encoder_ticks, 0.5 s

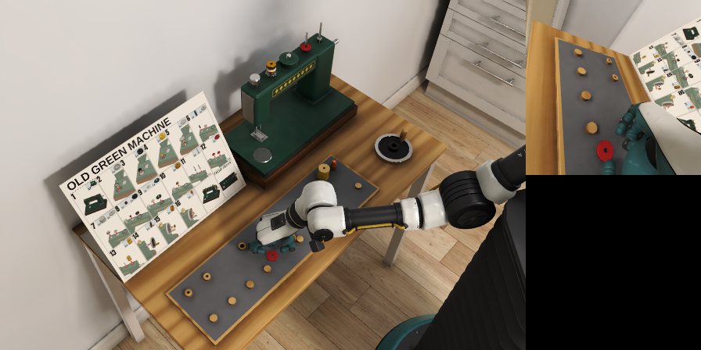R joints 28 -3 55 1 -45 -5, 590 -195 28, 0 0 -100, 100 9 0, 23, tips 17 21 107, 17 74 107, 6 44 74, -10 40 66, -21 40 59. Torso joints 427. Base. Camera 619 471 1222, 0 -61 -80, -100 0 0
2361,2017,2669,2055,1538,1989,23,17,21,107,17,74,107,6,44,74,-10,40,66,-21,40,59,427,0,0,2048

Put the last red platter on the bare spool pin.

2375,2018,2607,2058,1588,1987,23,16,20,107,16,74,108,6,44,74,-10,40,65,-22,40,59,427,0,0,2048
